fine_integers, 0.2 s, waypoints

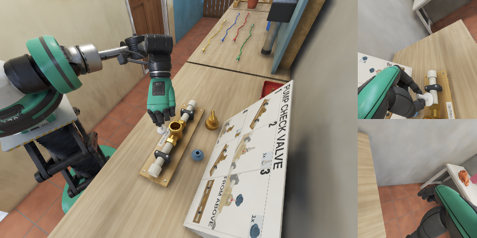R 547 -90 1047, 0 0 -100, 96 -30 0, 96, tips 15 -12 123, 21 106 124, 4 106 125, -13 107 122, -28 104 102. L 446 386 1005, 2 0 -100, -79 61 -2, 3, tips 15 -32 124, 16 -54 126, 7 -45 63, -10 -42 56, -22 -42 51. Base. Camera 755 261 1396, -55 35 -76, 59 81 -5
54680,-9047,104667,-25278,-18631,1,9600,1496,-1203,12307,2111,10565,12424,395,10633,12533,-1254,10668,12163,-2815,10436,10223,44581,38600,100544,-13840,28019,-206,262,1502,-3206,12439,1622,-5412,12572,657,-4525,6277,-1034,-4207,5598,-2192,-4208,5088,0,0,0

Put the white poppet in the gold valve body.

54644,-8986,104650,-25305,-18646,34,9600,1492,-1200,12307,2113,10562,12425,393,10631,12533,-1256,10666,12164,-2816,10434,10224,43298,44699,99708,-13802,28125,-121,0,1617,-4133,12200,1766,-4480,12239,654,-4382,6379,-962,-4160,5662,-2150,-4208,5071,4,-31,0
